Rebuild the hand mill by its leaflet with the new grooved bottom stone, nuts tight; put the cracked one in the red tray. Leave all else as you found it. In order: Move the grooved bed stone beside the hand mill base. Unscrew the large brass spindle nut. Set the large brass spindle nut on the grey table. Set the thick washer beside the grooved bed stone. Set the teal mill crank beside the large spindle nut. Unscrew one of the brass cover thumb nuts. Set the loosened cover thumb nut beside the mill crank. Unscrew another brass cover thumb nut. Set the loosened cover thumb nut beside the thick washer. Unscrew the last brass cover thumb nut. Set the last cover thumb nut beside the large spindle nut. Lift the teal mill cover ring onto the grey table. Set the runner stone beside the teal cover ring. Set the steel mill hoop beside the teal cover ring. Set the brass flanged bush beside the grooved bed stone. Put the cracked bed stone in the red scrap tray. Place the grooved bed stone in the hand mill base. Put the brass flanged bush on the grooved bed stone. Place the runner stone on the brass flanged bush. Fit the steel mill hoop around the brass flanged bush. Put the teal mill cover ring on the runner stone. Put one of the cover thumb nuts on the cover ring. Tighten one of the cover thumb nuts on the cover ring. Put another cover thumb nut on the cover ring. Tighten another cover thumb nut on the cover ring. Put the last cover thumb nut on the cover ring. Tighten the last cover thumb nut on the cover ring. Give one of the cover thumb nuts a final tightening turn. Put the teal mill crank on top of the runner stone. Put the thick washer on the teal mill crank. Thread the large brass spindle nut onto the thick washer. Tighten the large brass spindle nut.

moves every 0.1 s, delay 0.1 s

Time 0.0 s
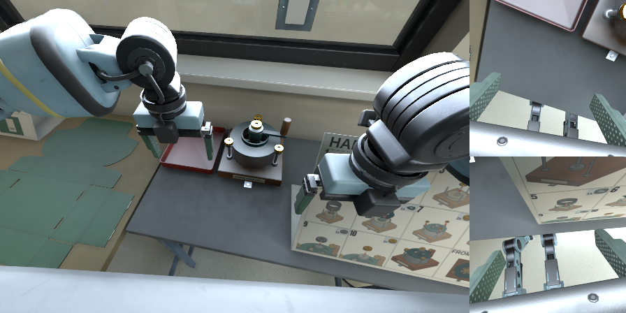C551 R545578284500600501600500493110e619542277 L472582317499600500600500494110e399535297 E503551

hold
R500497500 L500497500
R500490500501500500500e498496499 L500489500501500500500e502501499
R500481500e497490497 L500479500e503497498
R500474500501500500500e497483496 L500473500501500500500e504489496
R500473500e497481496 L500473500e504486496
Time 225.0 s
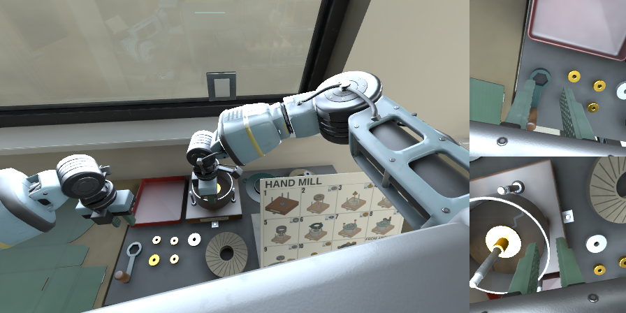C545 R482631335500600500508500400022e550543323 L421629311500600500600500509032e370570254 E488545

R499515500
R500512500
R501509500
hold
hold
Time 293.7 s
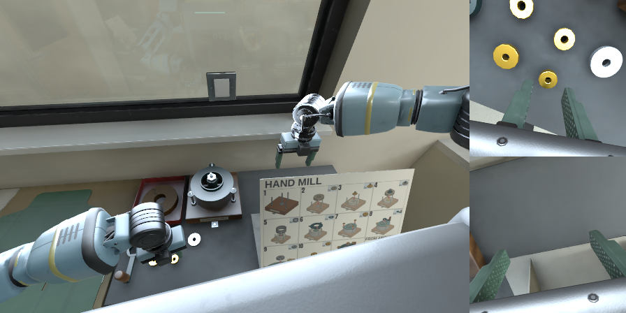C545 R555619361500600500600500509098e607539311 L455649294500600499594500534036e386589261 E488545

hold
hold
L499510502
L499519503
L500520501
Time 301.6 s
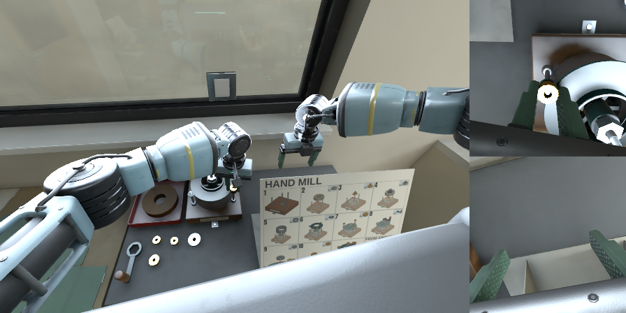C545 R555619362500600500600500508098e607538311 L500631343499600499406499533023e441565296 E488545

L499500501501531501500
L499500501501512500500
hold
hold
L499500501500500501511
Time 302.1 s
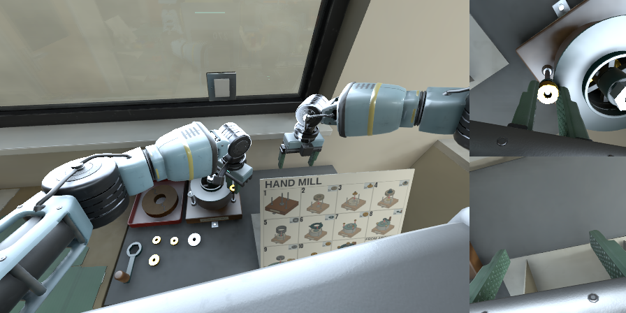C545 R555619362500600500600500508098e607538311 L500631343499600500425499566023e440565296 E488545

hold
hold
L501500500
L501500500500495500500
L501500500500475500500e499498501
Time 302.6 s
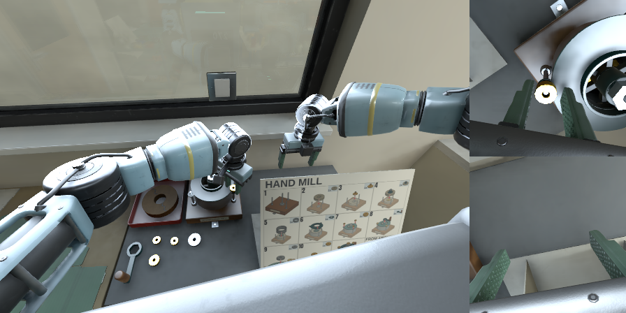C545 R555619362500600500600500508098e607538311 L499631343498600500425499566034e441565296 E488545

L500500499501454500500
L500500500501444500500
L500499500500442499500
L500500500500442499500e500503498
L500501500500441500500
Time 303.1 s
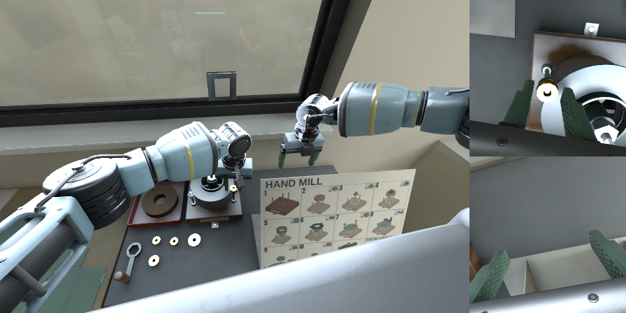C545 R556619361500600500600500508098e607538311 L500631342499600499401499484034e441566295 E488545

L500500500500440500500
L500501499500441500500
L500500500500442500500e499503500
L500500500500441500500
L500500500500442500500
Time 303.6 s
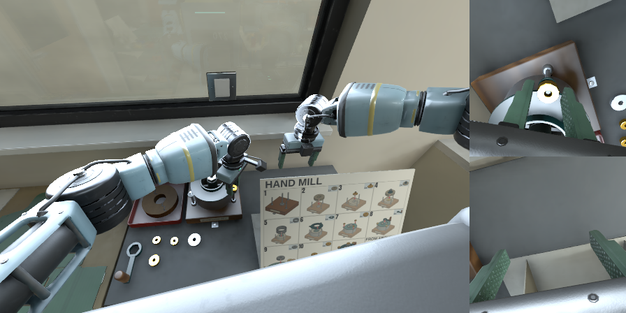C545 R555619361500600500600500508098e607538311 L500631343500600499470499405034e440568295 E488545

L500500500500442500500
L500500500500441501500
L500500500500441501500e501504499
L501500500500441500500
L500500500500442500500
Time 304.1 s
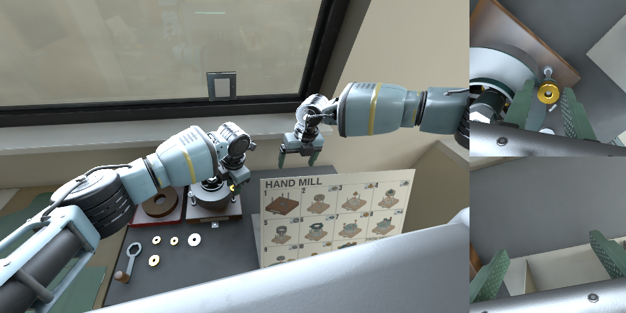C545 R555619361500600500600500508098e607538311 L500631342500600500571500429034e441572294 E488545

L500500499500441500500
L500500500500445500500
L500500500500465500500e502502499
hold
L500500500500498500500
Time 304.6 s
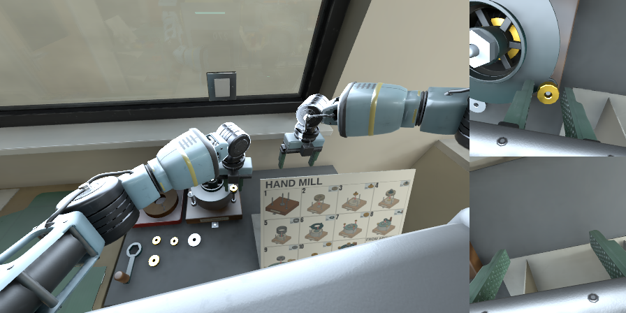C545 R555619361500600500600500508098e607538311 L500631343500600500600500506034e441574293 E488545

hold
hold
hold
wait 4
L500500500500500500480
hold
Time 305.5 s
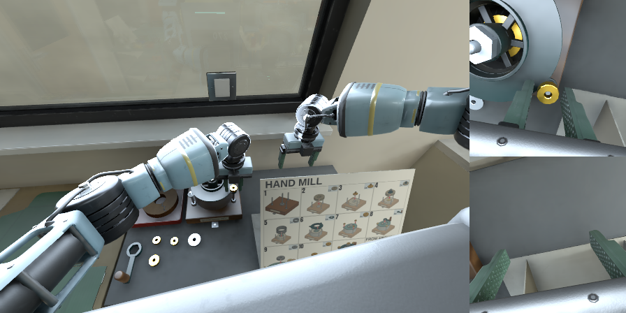C545 R555619361500600500600500508098e607538311 L500631343500600500600500507032e441574293 E488545

hold
hold
L500500500500513500500
L500500500500536500500
L500500500500553500500
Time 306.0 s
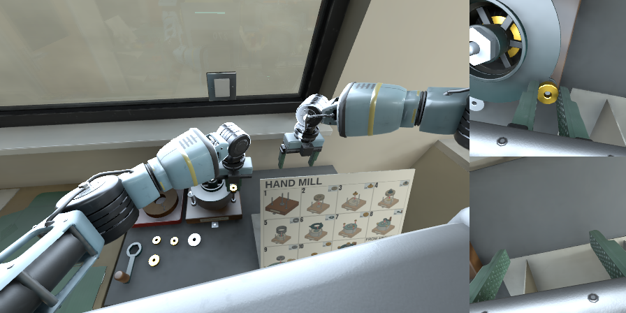C545 R555619361500600500600500508098e607538311 L500631343500600500600500492023e441574293 E488545

L500500500500558500500
L500500500500558500500e498491503
L500500500500559500500
L500500500500559500500
L499500500501559500500
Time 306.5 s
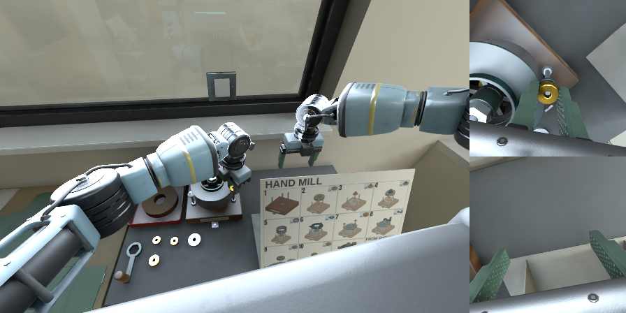C545 R555619361500600500600500508098e607538311 L500631343500600500541500409023e441570294 E488545

L499500500501559500500e498492502
L499500500500559501500
L499500500500558501500
L499500500500559500500
L499500500500559500500
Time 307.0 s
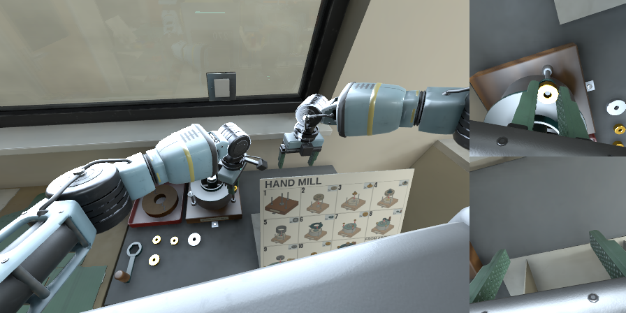C545 R555620362500600500600500508098e607539311 L500631343500600500438500422023e440568295 E488545

L499500500500559500500e498493503
L500500500500559500500
L500500500501558500500
L500500500500558500500
L500500500500558500500
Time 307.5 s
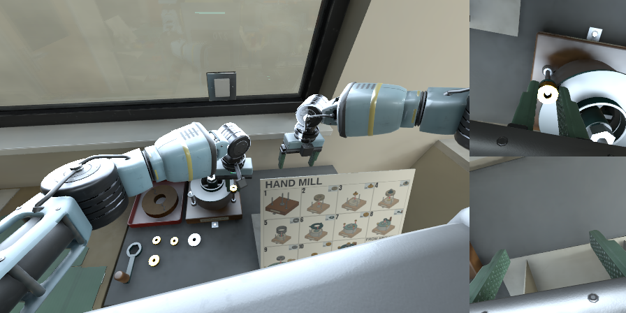C545 R555619361500600500600500508098e607538311 L500631342500600500402500519023e440565296 E488545

L500500500500546500500e500494501
L500500500500523500500
hold
hold
hold
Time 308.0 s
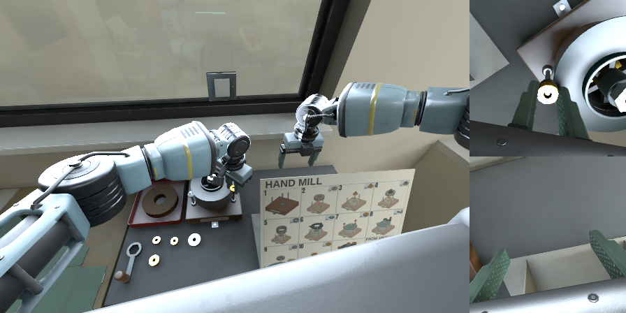C545 R555619361500600500600500508098e607538311 L500631342500600500425500566023e440564296 E488545

L500500500500500500511
hold
hold
hold
L500500500500487500500
L500500500500464500500
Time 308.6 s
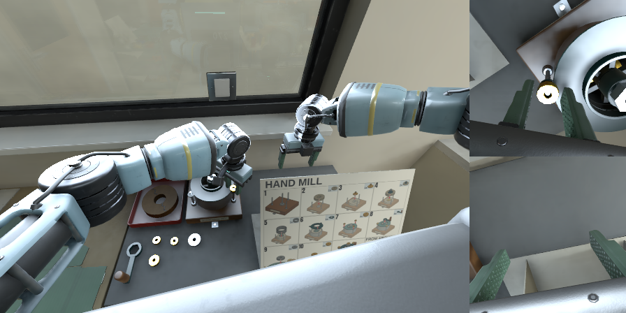C545 R555619361500600500600500508098e607538311 L500631342500600500423500564034e440564296 E488545

L500500500500447500500
L500500500500442500500
L500500501500441500500e501502499
L500500500500441500500
L500500500500441500500
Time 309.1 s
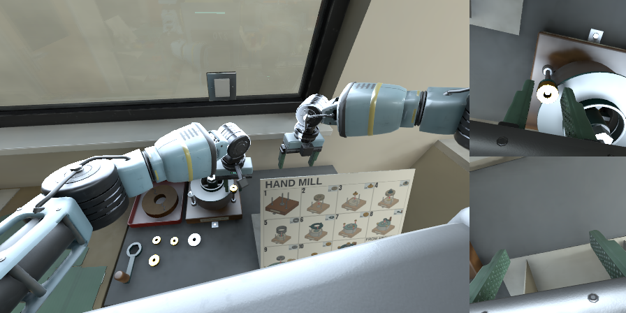C545 R555619361500600500600500508098e607538311 L500631343500600500404500472034e440566295 E488545

L500501500500441500500
L500500500500442500500
L500499500500442500500e501502500
L500500500500442500500
L500500500500441500500
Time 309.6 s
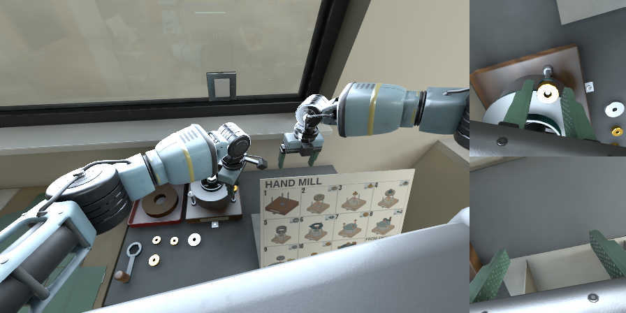C545 R555619361500600500600500508098e607538311 L500631343500600500480500402034e440569295 E488545

L500501500500441500500
L500500500500442500500e501505499
L500500500500441500500
L500500500500441500500
L500500500500441500500
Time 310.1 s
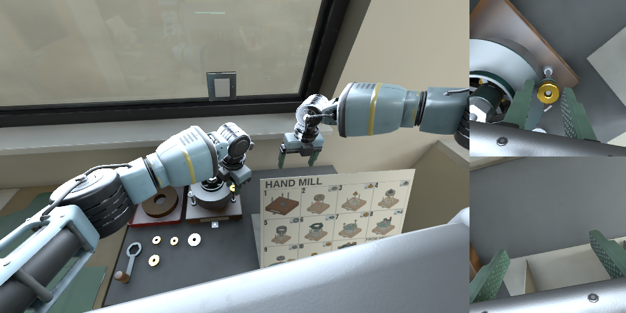C545 R555619361500600500600500508098e607538311 L500631343500600500578500437034e441572294 E488545

L500500500500441500500e501506498
L500500499500455500500
L500500500500478500500
hold
hold
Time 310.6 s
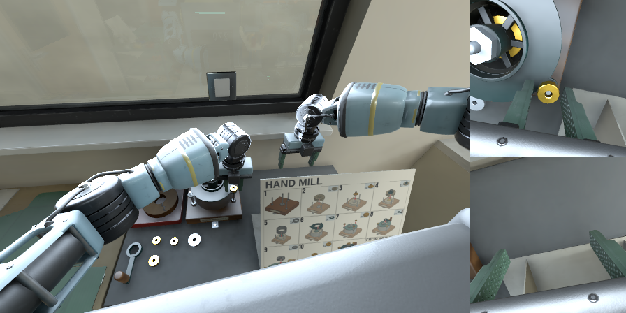C545 R555619361500600500600500508098e607538311 L500631342500600500600500507034e442574293 E488545

hold
L500500500500500500480
hold
hold
hold
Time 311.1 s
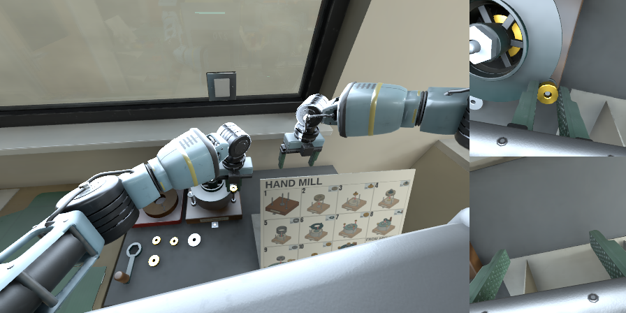C545 R555619361500600500600500508098e607538311 L500631342500600500600500507023e441574293 E488545

L500500500500513500500
L500500500500537500500
L500500500500553500500
L500500500500558500500e497491503
L500500500501558500500
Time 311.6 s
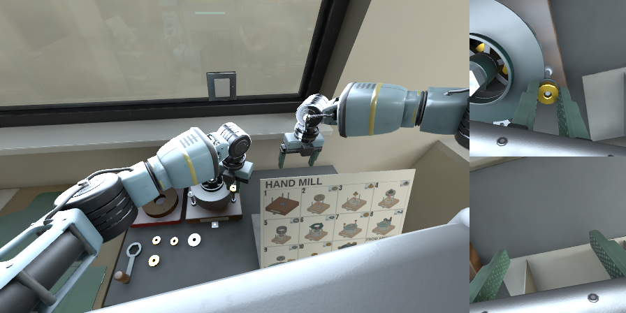C545 R555619361500600500600500508098e607538311 L500631342500600500582500443023e441572294 E488545

L500500500501558500500
L500500500500559500500
L500500500500559500500e499492502
L500500500500558500500
L500500500500558500500
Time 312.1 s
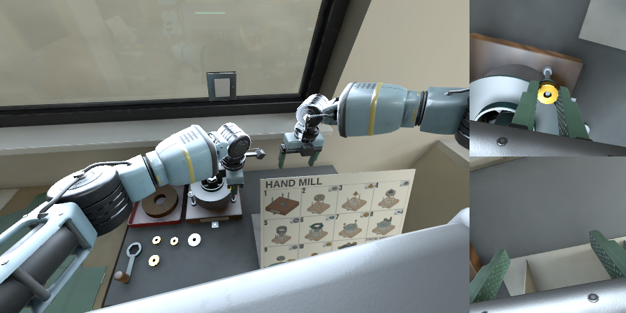C545 R555619361500600500600500508098e607538311 L500631342500600500488500401023e440569295 E488545

L500500500501559500500
L500500500501560500500
L500500500501559500500e499492502
L500500500501559500500
L500500500501558500500
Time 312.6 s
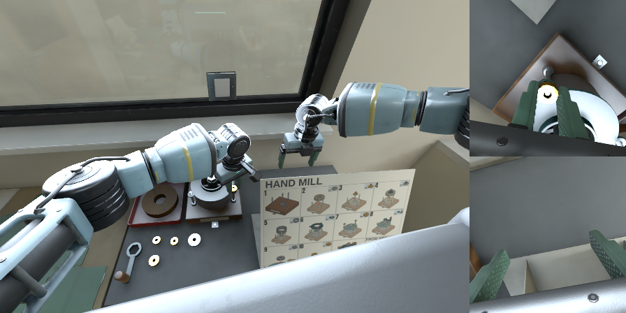C545 R555619361500600500600500508098e607538311 L500631342500600500406500465023e440566296 E488545

L500500500501559500500
L500500500500560500500
L500500500500560500500e500494502
L500500500500546500500
L500500500500522500500
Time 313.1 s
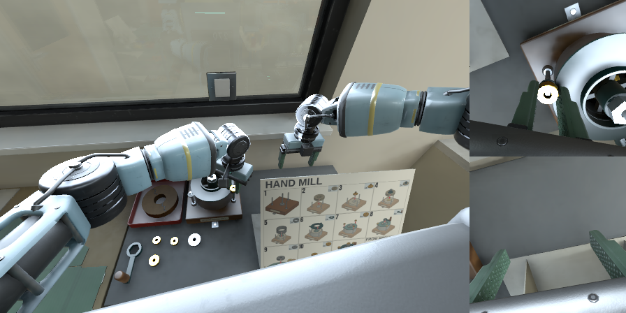C545 R555619361500600500600500508098e607538311 L500631342500600500422500562023e440564296 E488545

hold
hold
L500500500500500500511
hold
hold
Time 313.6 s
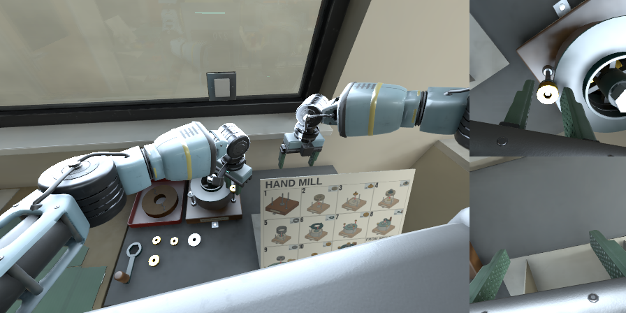C545 R555619361500600500600500508098e607538311 L500631342500600500425500566034e440564296 E488545

hold
L500500500500496500500
L500500500500475500500
L500500500500454500500
L500500500500443500500
L501500500500441500500e501502499
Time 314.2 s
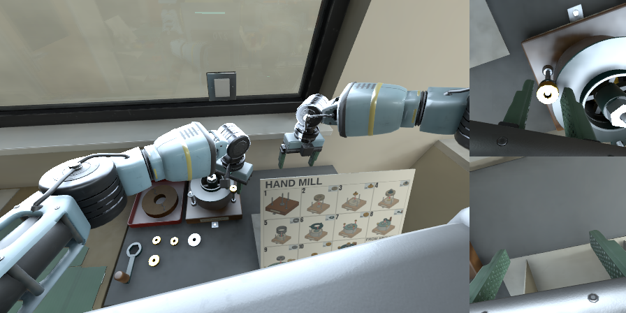C545 R555619361500600500600500508098e607538311 L500631342500600500404500527034e440566296 E488545

L501500500500441500500
L500500501500441500500
L500501500500441500500
L500500500500441500500e501503499
L500500500500441500500
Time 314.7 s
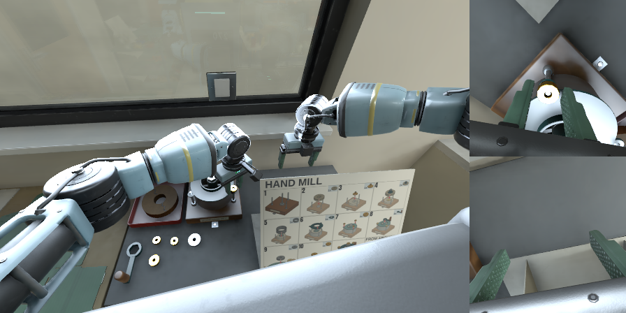C545 R555619361500600500600500508098e607538311 L500632342500600500432500427034e440568295 E488545

L500500501500441500500
L500501500500441500500
L500500500500441500500e500504499
L500500500500442499500
L500499500500441499500
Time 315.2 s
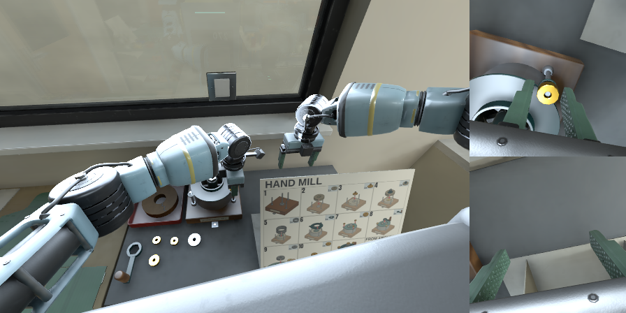C545 R555619361500600500600500508098e607538311 L500632343500600501534501406034e440570294 E488545

L500500500500441500500
L500500500500441500500e502505498
L500500500499441500500
L500500499500445499500
L500501499500466500500
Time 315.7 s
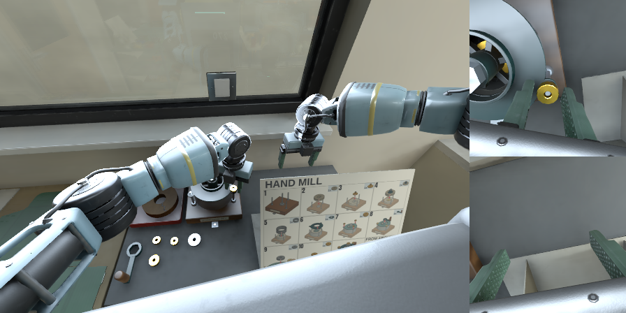C545 R555619361500600500600500508098e607538311 L500631343500600500599500486034e441574293 E488545

L499500500500487500500
hold
hold
L500500500500501500480
hold
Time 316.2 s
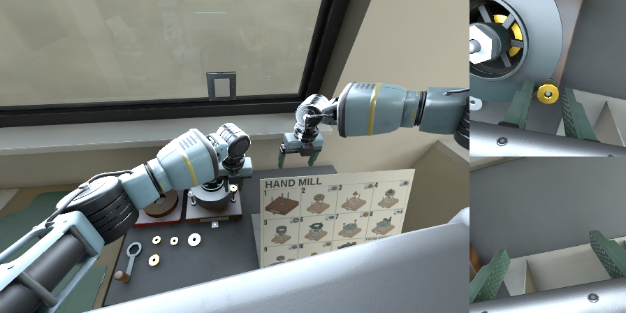C545 R555619361500600500600500508098e607538311 L500631343500600500600500507033e441575293 E488545

hold
L500500500
L500500500500504500500
L500500500500524500500
L500500500500546500500e498491503
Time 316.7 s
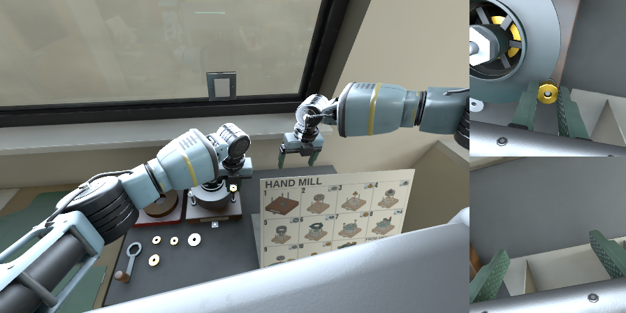C545 R555619361500600500600500508098e607538311 L500631343500600500600500492023e441574293 E488545

L500500500500556500500
L500500500500559500500
L500500500500558500500
L500500500500558500500
L500500500500559500500e499492503
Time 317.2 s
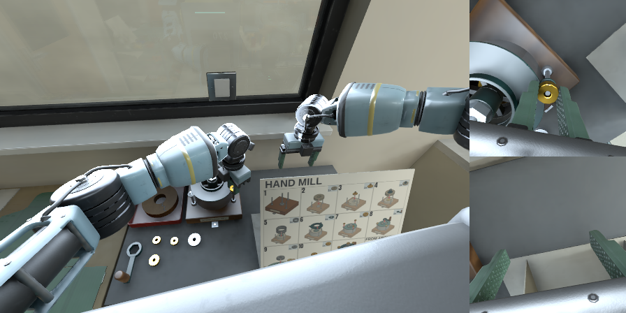C545 R555619361500600500600500508098e607539311 L500632343500600500541500409023e441571294 E488545

L500500500501559500500
L500500500501560500500
L500500500500559500500
L500500500500558500500e500493502
L500500500500559500500
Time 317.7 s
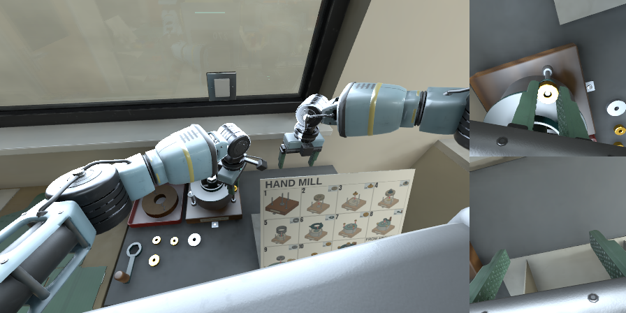C545 R555619361500600500600500508098e607538311 L500632342500600500438500422023e440567295 E488545

L500500500500559500500
L500500500501559500500
L500500500501559500500
L500500500500560500500e500493502
L500500500500559500500
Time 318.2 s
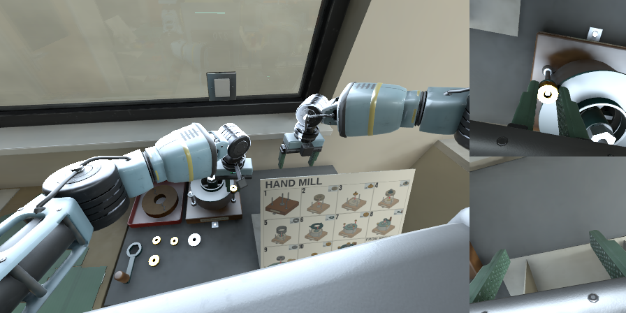C545 R555619361500600500600500508098e607538311 L500632342500600500402500519023e440565296 E488545

L500500500500555500500
L500500500500534500500
L500500500500513500500
hold
hold
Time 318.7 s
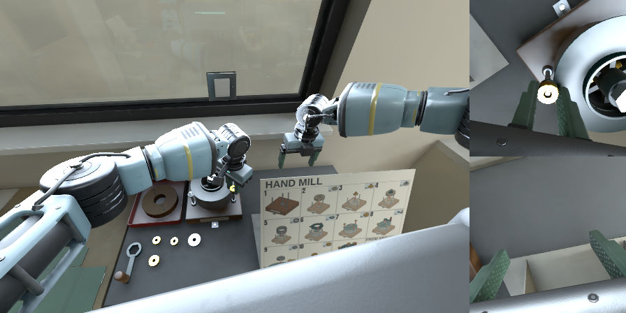C545 R555619361500600500600500508098e607538311 L500632342500600500425500566023e440564296 E488545

L500500500500500500511
hold
hold
hold
L500500500500496500500
